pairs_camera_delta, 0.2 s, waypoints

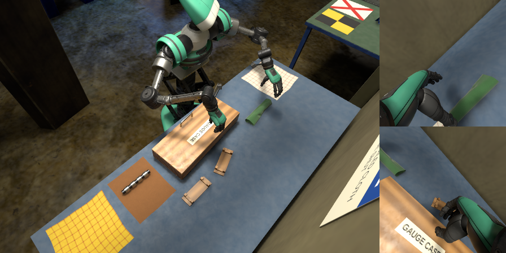R 132 -13 1292, -22 44 87, 81 58 -8, 26, tips 15 26 124, 21 67 126, 4 67 126, -12 68 122, -28 70 110. L 478 -219 1472, 3 63 78, -58 -62 53, 96, tips 15 12 123, 21 -106 124, 5 -107 125, -12 -107 122, -28 -103 103. Base. Camera 2069, 2 -57 -82

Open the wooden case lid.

R: position x=-36 y=-12 z=+11 rotation rx=+0.6 ry=-0.1 rz=+0.6 grip=-1 thumb thumb_x=+0 thumb_y=+0 thumb_z=+0 index index_x=+0 index_y=+1 index_z=+0 middle middle_x=+0 middle_y=+0 middle_z=+0 ring ring_x=+0 ring_y=+1 ring_z=+0 little little_x=+0 little_y=+0 little_z=+0 | L: position x=+0 y=+1 z=+0 rotation rx=-0.2 ry=+0.1 rz=-0.3 thumb thumb_x=+0 thumb_y=+0 thumb_z=+1 index index_x=+0 index_y=-1 index_z=+0 middle middle_x=+0 middle_y=+0 middle_z=+0 ring ring_x=+0 ring_y=-1 ring_z=+0 little little_x=-1 little_y=-2 little_z=-1 | base forward=+0 left=+0 turn_left=+0.0
